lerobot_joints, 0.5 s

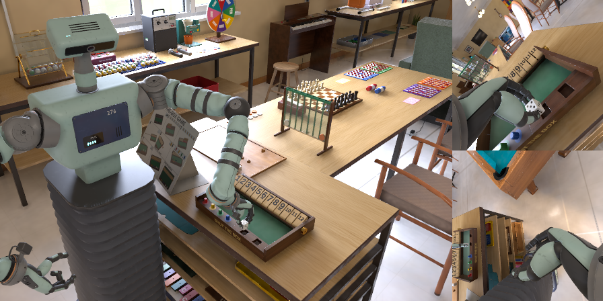R joints 32 78 -32 94 147 -84 88, 420 -295 261, -33 91 -27, 53 -6 -85, 28, tips 13 11 104, 13 67 105, 5 37 62. L joints 81 48 -109 94 -143 102 -53, 450 289 86, 0 1 -100, -4 -100 -1, 20, tips 13 -23 104, 20 -55 105, 5 -55 106. Torso joints 334. Base. Camera 1163 -469 973, -63 59 -50, 68 73 1
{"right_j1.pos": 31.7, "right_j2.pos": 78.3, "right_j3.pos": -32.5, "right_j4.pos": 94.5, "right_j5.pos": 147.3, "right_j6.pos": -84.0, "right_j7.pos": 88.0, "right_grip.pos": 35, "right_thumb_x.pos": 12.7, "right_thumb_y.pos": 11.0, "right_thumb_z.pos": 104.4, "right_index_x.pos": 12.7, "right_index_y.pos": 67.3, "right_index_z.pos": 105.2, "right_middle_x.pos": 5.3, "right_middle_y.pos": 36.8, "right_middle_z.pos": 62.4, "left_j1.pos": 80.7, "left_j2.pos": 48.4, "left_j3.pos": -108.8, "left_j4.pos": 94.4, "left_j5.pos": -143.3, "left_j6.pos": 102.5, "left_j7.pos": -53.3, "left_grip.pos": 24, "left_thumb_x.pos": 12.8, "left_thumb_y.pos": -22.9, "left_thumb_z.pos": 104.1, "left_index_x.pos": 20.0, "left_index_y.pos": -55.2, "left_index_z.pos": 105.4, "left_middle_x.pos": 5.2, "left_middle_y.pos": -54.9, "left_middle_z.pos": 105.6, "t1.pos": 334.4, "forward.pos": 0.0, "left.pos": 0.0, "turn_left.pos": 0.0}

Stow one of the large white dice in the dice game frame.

{"right_j1.pos": 31.7, "right_j2.pos": 78.2, "right_j3.pos": -32.5, "right_j4.pos": 94.4, "right_j5.pos": 147.4, "right_j6.pos": -84.0, "right_j7.pos": 87.9, "right_grip.pos": 35, "right_thumb_x.pos": 12.9, "right_thumb_y.pos": 11.2, "right_thumb_z.pos": 104.4, "right_index_x.pos": 12.6, "right_index_y.pos": 67.1, "right_index_z.pos": 105.2, "right_middle_x.pos": 5.3, "right_middle_y.pos": 36.8, "right_middle_z.pos": 62.5, "left_j1.pos": 79.2, "left_j2.pos": 47.4, "left_j3.pos": -108.8, "left_j4.pos": 92.9, "left_j5.pos": -144.0, "left_j6.pos": 100.7, "left_j7.pos": -52.7, "left_grip.pos": 6, "left_thumb_x.pos": 13.1, "left_thumb_y.pos": -32.3, "left_thumb_z.pos": 101.9, "left_index_x.pos": 19.3, "left_index_y.pos": -50.1, "left_index_z.pos": 104.2, "left_middle_x.pos": 4.9, "left_middle_y.pos": -50.0, "left_middle_z.pos": 103.9, "t1.pos": 334.5, "forward.pos": 0.0, "left.pos": 0.0, "turn_left.pos": 0.0}
